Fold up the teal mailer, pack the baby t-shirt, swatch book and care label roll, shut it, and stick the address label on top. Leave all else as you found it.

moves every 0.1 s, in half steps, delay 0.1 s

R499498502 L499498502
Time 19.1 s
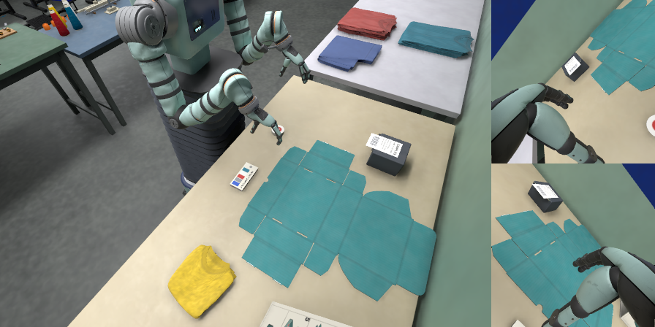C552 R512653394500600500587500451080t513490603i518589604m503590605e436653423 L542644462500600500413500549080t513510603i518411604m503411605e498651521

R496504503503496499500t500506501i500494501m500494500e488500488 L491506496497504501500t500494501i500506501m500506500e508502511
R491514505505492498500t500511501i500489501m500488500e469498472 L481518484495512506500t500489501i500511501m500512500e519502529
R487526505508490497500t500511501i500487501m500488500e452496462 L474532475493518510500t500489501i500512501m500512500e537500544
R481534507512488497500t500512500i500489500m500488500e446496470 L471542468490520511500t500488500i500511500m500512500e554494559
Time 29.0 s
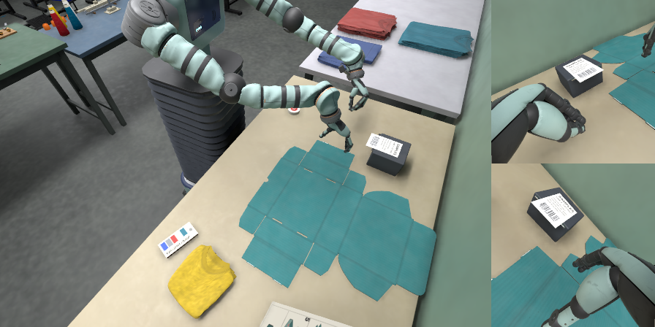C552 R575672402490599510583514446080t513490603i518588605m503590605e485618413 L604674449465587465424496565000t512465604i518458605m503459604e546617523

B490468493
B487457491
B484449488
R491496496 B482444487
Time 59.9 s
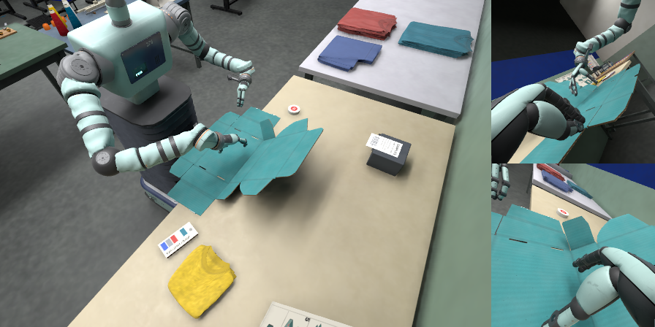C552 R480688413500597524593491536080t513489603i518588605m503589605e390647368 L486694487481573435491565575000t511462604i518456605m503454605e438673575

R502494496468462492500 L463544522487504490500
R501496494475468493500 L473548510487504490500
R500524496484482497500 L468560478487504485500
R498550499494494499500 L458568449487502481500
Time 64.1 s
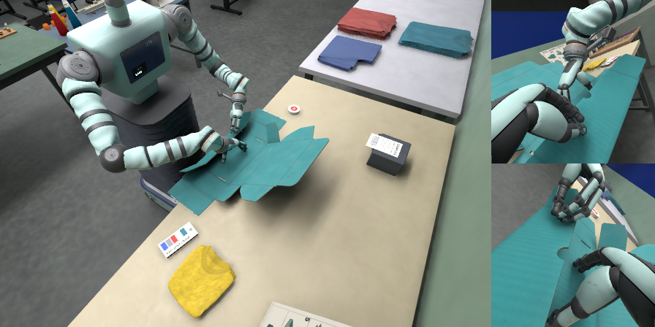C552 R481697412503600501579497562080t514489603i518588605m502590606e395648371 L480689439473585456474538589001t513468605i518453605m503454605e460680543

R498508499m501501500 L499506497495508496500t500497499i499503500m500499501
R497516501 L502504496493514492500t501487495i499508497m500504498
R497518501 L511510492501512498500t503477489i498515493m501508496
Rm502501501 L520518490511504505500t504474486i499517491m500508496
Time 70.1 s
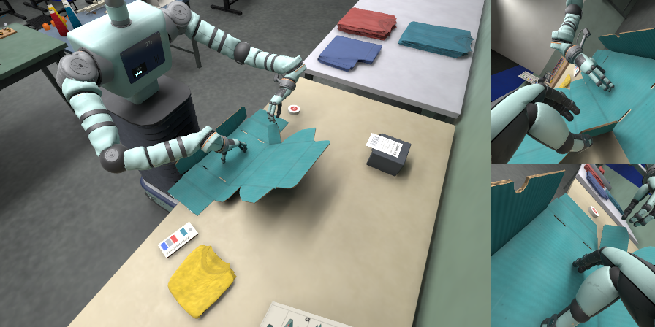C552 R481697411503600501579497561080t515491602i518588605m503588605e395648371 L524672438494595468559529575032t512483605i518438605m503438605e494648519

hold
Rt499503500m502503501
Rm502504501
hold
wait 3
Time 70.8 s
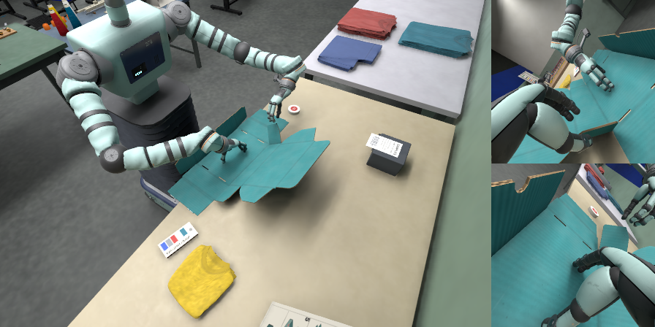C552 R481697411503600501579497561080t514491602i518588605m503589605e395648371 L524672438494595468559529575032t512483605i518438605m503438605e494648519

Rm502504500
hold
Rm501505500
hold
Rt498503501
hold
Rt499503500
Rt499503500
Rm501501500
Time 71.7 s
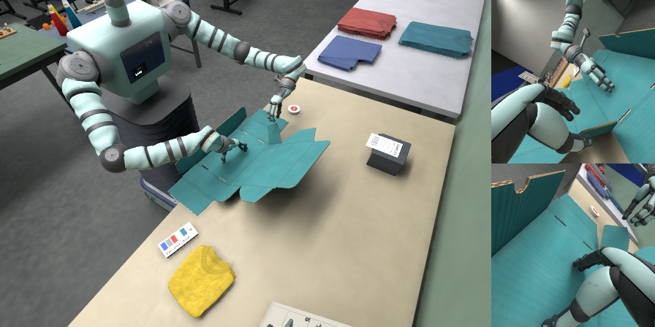C552 R481698411503600501579497561080t514491602i518588605m504593605e395648372 L524672438494595468559529575032t512483605i518438605m503438605e494648519

hold
Rt499504501m501499501
Rm500498501
Rt498504501m500497501
hold
Rt498505501m500496502
hold
Rm500495502
hold
Rm500494502
Rm500493502
hold
Rm500492502
hold
Rt498505501m500491502
hold
Rm501490502
hold
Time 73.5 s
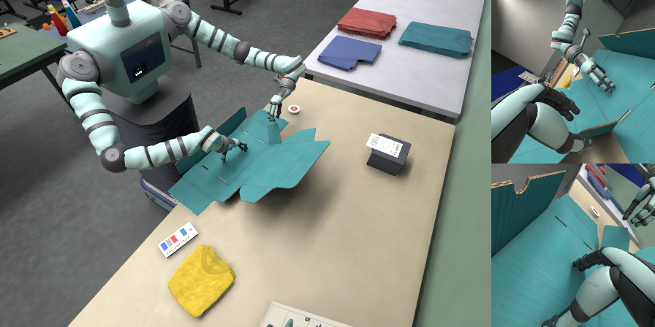C552 R482698412503600501579497561080t513490602i518588605m503592605e395648372 L524672438494595468559529575032t512483605i518438605m503438605e494648519

hold
Rm501490502
Rt498505500m500489502
hold
hold
Rm501488502
Rt498505501
Rm501487502
Rt498506501
Rm501487502
hold
Rt498507501m501486502
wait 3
Rt497507502m501488503
hold
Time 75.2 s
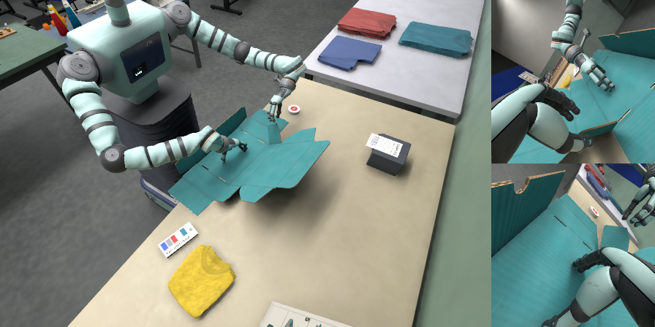C552 R482697412503600501579497561080t513490602i518588605m503588605e395648372 L524672438494595468559529575032t512483605i518438605m503438605e494648519

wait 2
Rm501491502
Rm501492502
Rt497507501
Rm501493502
Rt497506501
Rt497505500m501494502
hold
Rt497504500
Rm501494501
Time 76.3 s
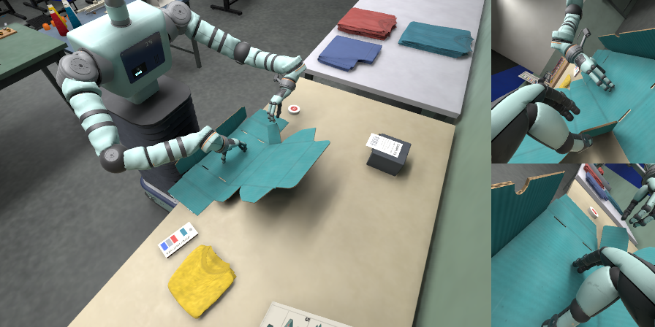C552 R481697412504600501579496561080t513490602i518588605m503588606e394648371 L524672438494595468559529575032t512483605i518438605m503438605e494648519

Rm501495501
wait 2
Rm501496501
hold
Rm501497501
hold
Rm501497502
Rt496504500
Rm501498502
hold
L507502494
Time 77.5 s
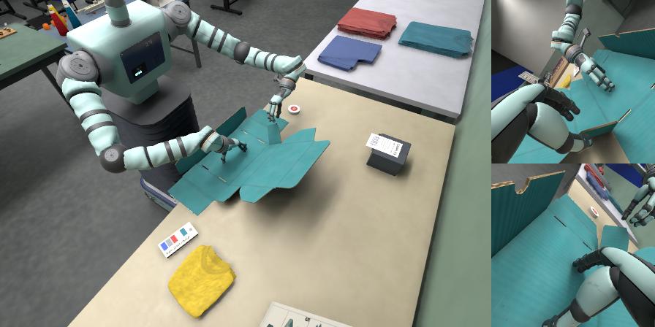C552 R481697412503600501579497561080t513490602i518588605m503588605e395648371 L524672438494595468559529575032t512483605i518438605m503438605e494648519

L514506484499502502500
Rm501498501 L509518480
Rm501499501 L498532481t500498500i500502500m500501500
L493538481t500497499
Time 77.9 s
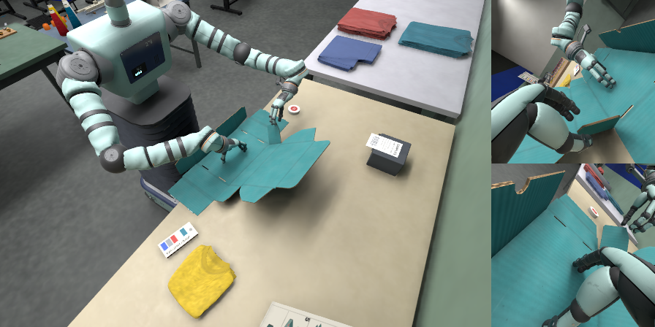C552 R481697411503600501579497561080t513490602i518588605m503589605e394648371 L526675434493594468560530574032t512483605i518438605m503438605e494647514

Rt496504501 L492540483t501489498i499507499m501503500
L494526489t500497500i500503500m500503500
Rt496505501 L498510495t500497500i500505500m500504500
Rm501500502 Lt500499501i500504500m500504500
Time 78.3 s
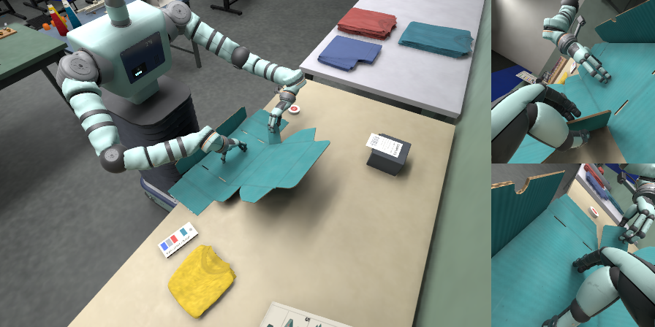C552 R481697412503600501579497561080t513490602i518588605m503588605e395648371 L524682431493594468560530574022t513477604i518443605m503441605e492649511

Rm501500501 Lt500497500i500505500m500504500
Rm501500501 Lt500497500i500505500m500504500
Rt496504500m501500501 Lt500496500i500505500m500504500
Li500505500m500504500
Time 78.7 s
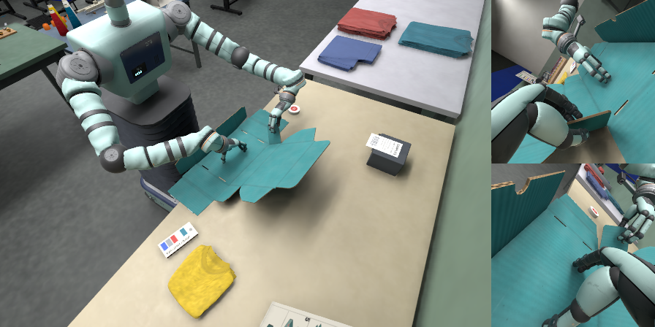C552 R481697411503600501579497561080t513491602i518588605m503589605e395648371 L524682431493594468560530574015t513475604i518448605m503446605e491649511

Rm501501501 Lt500496500i500505500m500504500
Lt500496500i500505500m500505500
Lt499496500i500506500m500505500
Lt499496500m500505500
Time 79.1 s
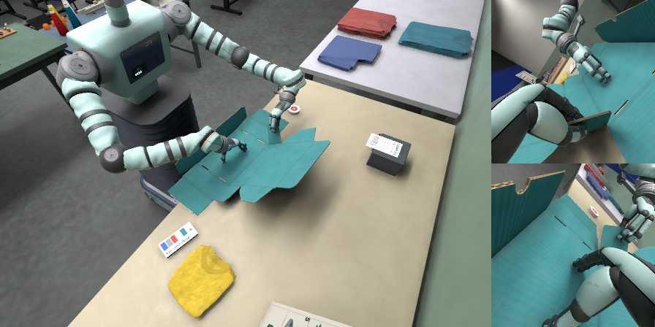C552 R481697411503600501579497561080t513491602i518588605m503589605e395648371 L524682431493594468560530575005t513470604i518455606m503451605e492649511

Lt500495498i500504498m500501499
Rt496503500 Lt502483493i499511494m500505497
Lt504472486i498517491m501509495
Lt505470483i498518489m501511494
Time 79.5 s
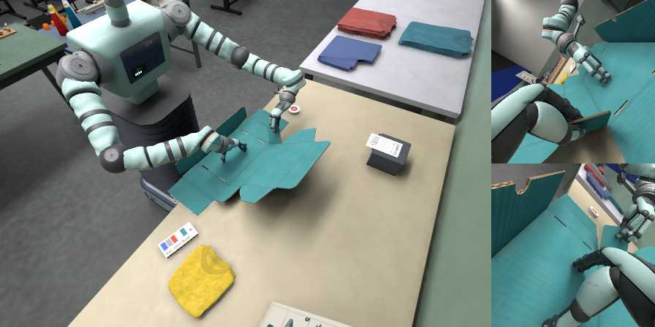C552 R481697411503600501579497561080t513491602i518588605m503589605e395648371 L524682431493594468560530574001t512468604i518458605m503452605e491649511

Rm501502500 Lt505471484i497518490m501512494
L488496503505498494500i498519489
L470494503512496484500
L454498505517490482500
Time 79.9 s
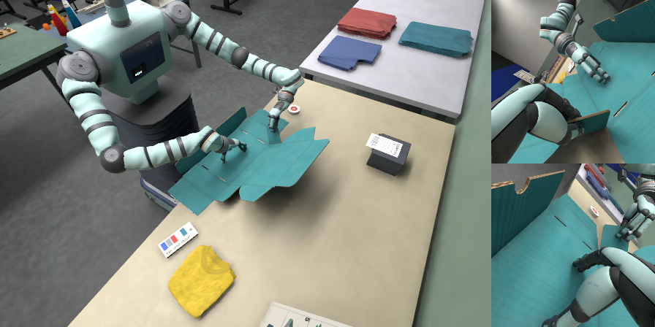C552 R481697411503600501579497561080t513491602i518588605m504589605e395648371 L523682431495595469560528575000t512467603i518458605m504453605e491650512

Rm501502501 L444504502522480486500
L442512497525468503500
L449520491527458524500
L461524484524450538500t508472485i498520489m499509496
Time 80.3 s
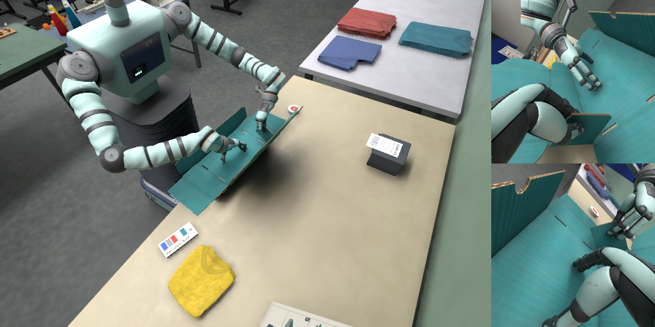C552 R481697411503600501579497561080t513491602i518588605m504589605e395648371 L510684432505599488545509589000t511466603i517458605m505455604e490654520

L471522477516446545500
L486516469511446547500
L497508463509448542500i498522488m501507497
Rm501503501 L501510474505464527500
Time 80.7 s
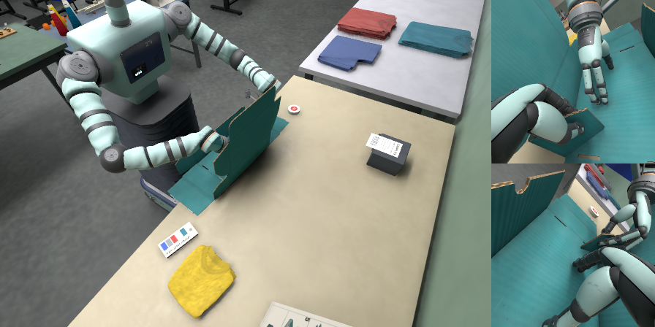C552 R481697411503600501579497561080t513491602i518588605m504589605e395648371 L505688427476597496504505600000t512466603i518457605m502456603e489655518

L498518490501484512500
R492492498t495504500 L496520500
R484454492 Lt505472485i498521488m501507497
R473438474503510499500t500499502m500499500
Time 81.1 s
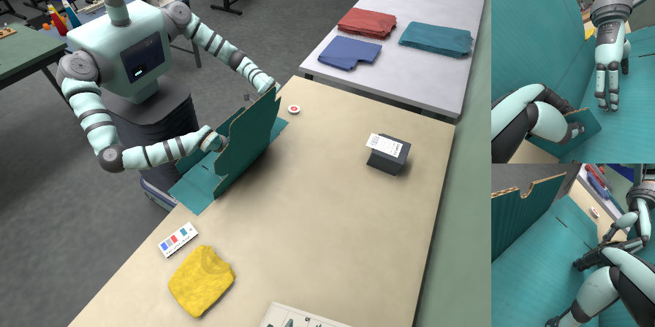C552 R480695411503600501579497561080t509494602i518588605m504592606e394648371 L504688425470595493491505600000t512466603i517457605m503456603e488656516

R455458455507524494500t503496501m499498499
R438468435513538491500t504496501 L496516498
R425466420516548490500
R421464414517552488500
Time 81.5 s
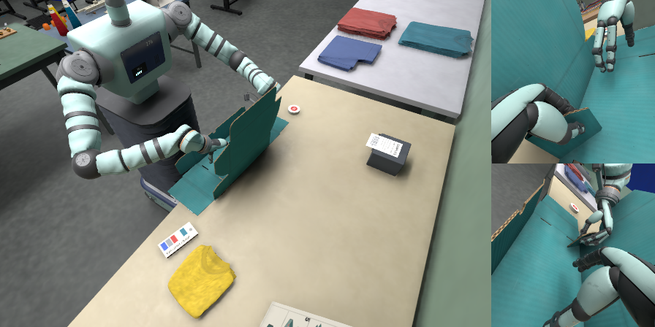C552 R469686400509599506590489542080t512490603i518588605m504590605e380643363 L505688424470595493491505599000t512466603i518457605m503456603e488656517

R424462413519554489500
R426458412519554491500
R432458415519554491500
R444460416519554491500
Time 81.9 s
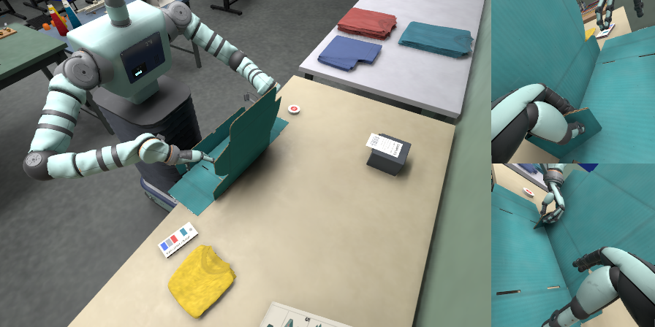C552 R453677382521597513598479501080t513490603i518588605m503590605e352636358 L504688424470595493491505599000t512466603i518457605m503456603e488656517

R457464418520554494500e434474509
R491480430525552499500
R534502443528546502500
R563520465524534505500
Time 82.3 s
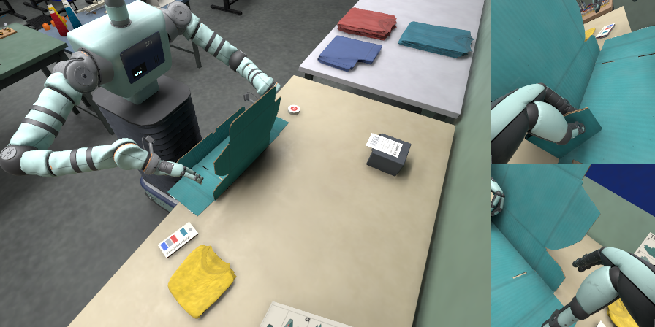C552 R446671367530593519591478464080t513490603i518588605m503590605e339631359 L504688424470595493491505599000t512466603i518457605m503456603e488656517

R574534488517518506500
R555528501509508504500
R524512505504502502500
hold
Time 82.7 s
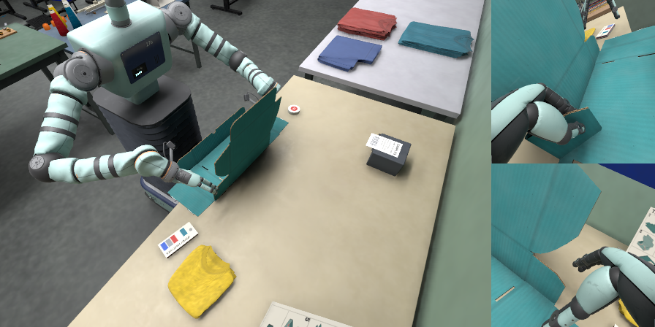C552 R460677363530591527584488447080t513490603i518588605m503590605e352641360 L504688424470595493491505599000t512466603i518457605m503456603e488656517

hold
hold
hold
R503500499
R504500500
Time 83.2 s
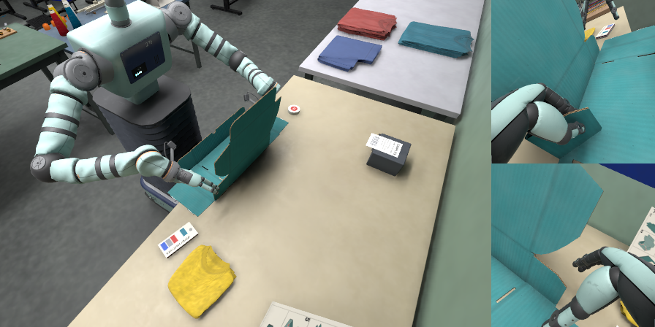C552 R460677363531591527584488447080t513490603i518588605m503590605e353641360 L504688424470595493491505600000t512466603i518457605m503456603e488656517

R504500500
hold
hold
hold
Re504534515
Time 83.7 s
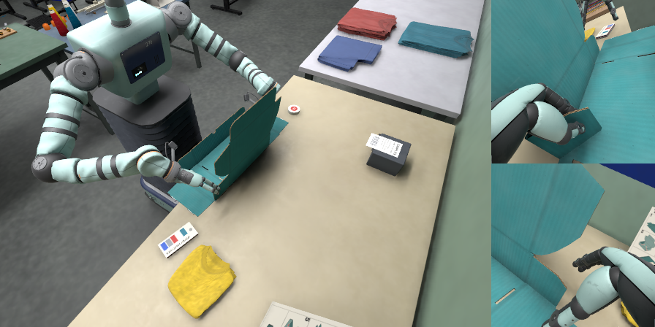C552 R460677363531591527584488447080t513490603i518588605m503590605e353642360 L504688424470595493491505600000t512466603i518457605m503456603e488656517

Re506568534
Re513578544
Re519578549
Re526578557
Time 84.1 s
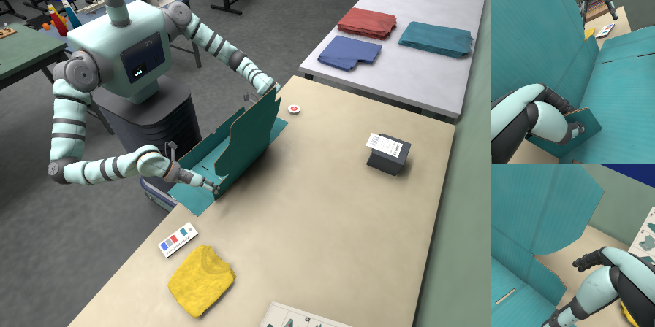C552 R460677363530591527584488447080t513490603i518588605m503590605e355653366 L504688424470595493491505600000t512466603i518457605m503456603e488656517

Re533574562
Re533556553
hold
hold
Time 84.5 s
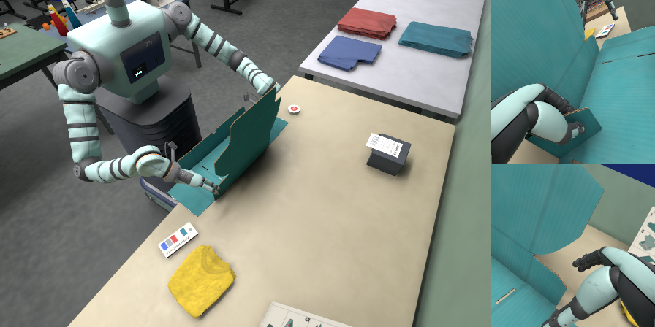C552 R460677363531591527584488447080t513490603i518588605m503590605e361668378 L504688424470595493491505600000t512466603i518457605m503456603e488656516

R509536509498504504500 L498518499
R509570522497508507500 L498520499
R486556544496508509500e489534543
R461526564497508512500
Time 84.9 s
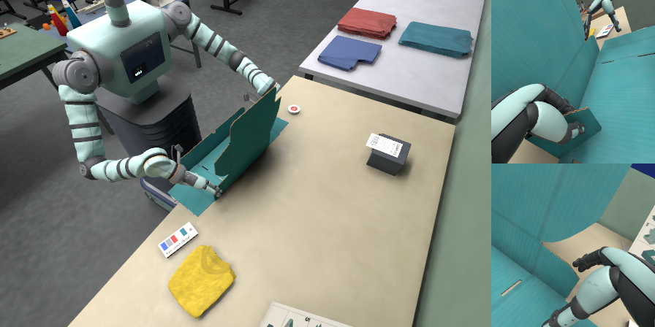C552 R461685366529592525583489445080t513490603i518588605m503590605e362672382 L504688424470595492491505599000t512466603i518457605m503456603e488656516

R466510577496510514500
R487504584492510516500 L498520499
R517500585494508517500
R540498579497506516500
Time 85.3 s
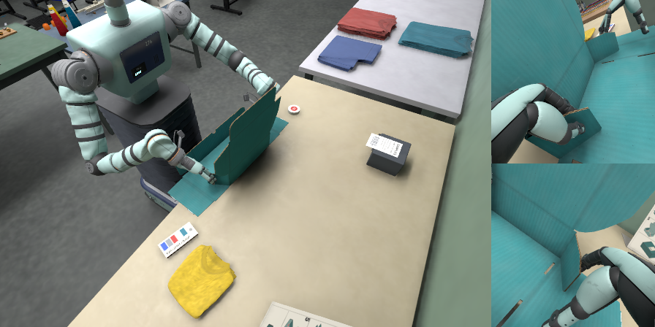C552 R456689384520596518578496438080t513490603i518589604m503590605e360678391 L504689424470595492491505599000t512466603i518457605m503456603e488656517

R556498568497504512500
R562500556497502507500i501501500
R559502543
R551502533i501502499
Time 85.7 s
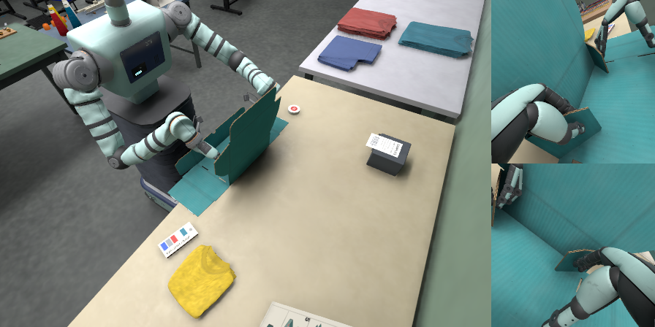C552 R467689399513598515577500436080t513490603i517588604m503590605e376680399 L504689424470595492491505599000t512466603i518457605m503456603e488656516

R534500516 L498520499
R512496497501498498500
R470488470504494495500
R432482446506492492500i500500501
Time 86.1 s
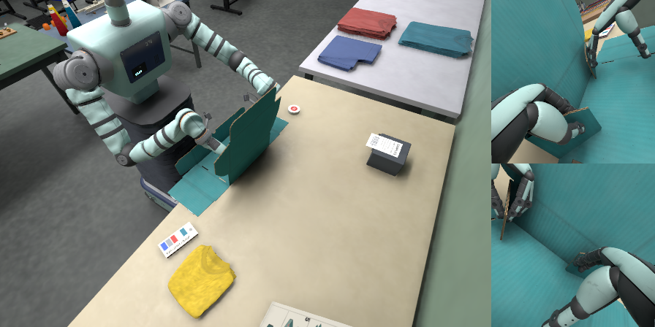C552 R472689401513598516577500437080t513490603i518590604m503590605e383679401 L504689424470595492491505599000t512466603i518457605m503456603e488656516

R412480432509484486500
R404478426509476480500
R404470435509470476500
R415464451507470477500
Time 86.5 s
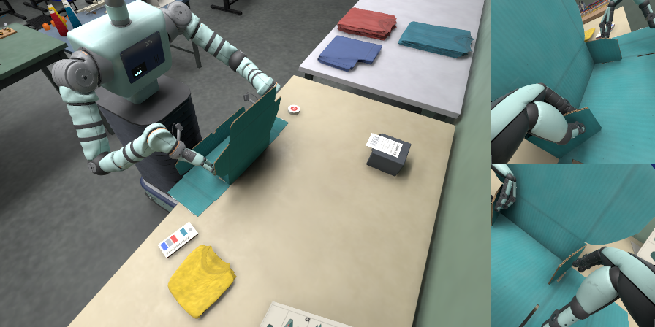C552 R453684387523594524585493448080t513490603i518588605m503590605e361678391 L504689424470595492491505599000t512466603i518457605m503456603e488656516

R447474471503480484500
R483490490
hold
hold
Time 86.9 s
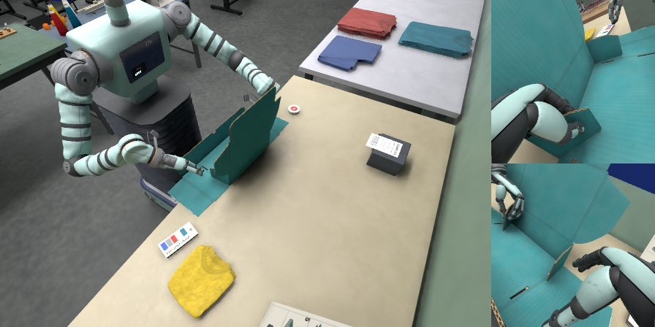C552 R444679382529591529590485458080t513490603i518588605m503590605e345674387 L504689424470595492491505599000t512466603i518457605m503456603e488657517

hold
R463482513495480491500 L500520500507500508500
R427470532491462481500 L501520498512500512500
R424484553489456477500e411488533 L498520499510502511500
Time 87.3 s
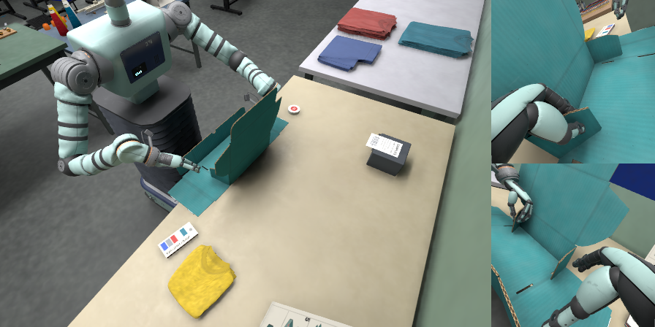C552 R439677385530591530593480468080t513490603i518588605m503590605e340672387 L504688424469595494491504600000t512466603i518457605m503456603e488656516

R441506569490454480500e431500547
R462524571491456481500e452508550
R487536560494460480500
R526544530493472486500
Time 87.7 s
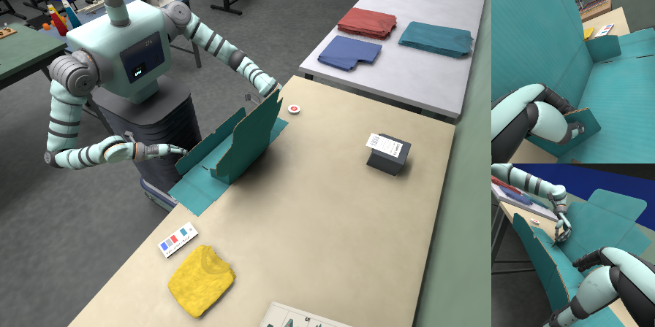C552 R428679399534588533593463501080t513490603i518588605m503590605e325672396 L504688424467594495492502600000t512466603i518457605m503456603e489655515

R561542493494486493500
R580524462503500499500e577520477
R588500444511512501500e585514469
R591488452512516503500e587508470
